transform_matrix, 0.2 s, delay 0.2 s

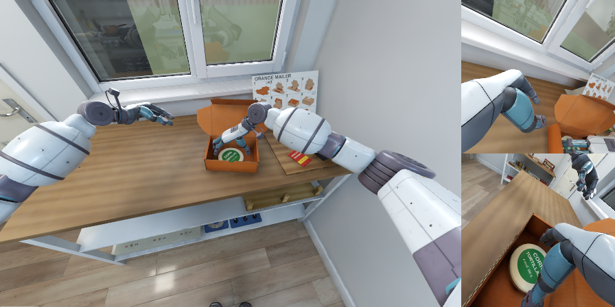R 693 -5 49, 0 -2 -100, 6 100 -2, 119, tips 21 -22 147, 30 138 149, 5 138 150. L 753 280 206, 8 -85 -52, -96 -20 19, 18, tips 21 -31 153, 23 -85 155, 8 -54 93. Base. Head 0 48. Camera 172 0 622, 67 0 -74, 0 -100 0
right matrix: -0.998 0.064 0.005 0.693 0.064 0.998 -0.020 -0.005 -0.006 -0.020 -1.000 0.049; gripper: 0.119; thumb: 0.021 -0.022 0.147; index: 0.030 0.138 0.149; middle: 0.005 0.138 0.150
left matrix: 0.264 -0.961 0.078 0.753 -0.488 -0.203 -0.849 0.280 0.832 0.186 -0.523 0.206; gripper: 0.018; thumb: 0.021 -0.031 0.153; index: 0.023 -0.085 0.155; middle: 0.008 -0.054 0.093
base: 0.000 0.000 0.000
head: 0.000 0.839

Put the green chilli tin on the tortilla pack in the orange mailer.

right matrix: -0.998 0.064 0.002 0.692 0.064 0.998 -0.021 -0.005 -0.004 -0.020 -1.000 0.108; thumb: 0.021 -0.023 0.147; index: 0.030 0.139 0.149; middle: 0.005 0.139 0.150
left matrix: 0.264 -0.961 0.078 0.753 -0.488 -0.203 -0.849 0.280 0.832 0.186 -0.523 0.205; thumb: 0.021 -0.030 0.153; index: 0.022 -0.085 0.155; middle: 0.009 -0.054 0.093
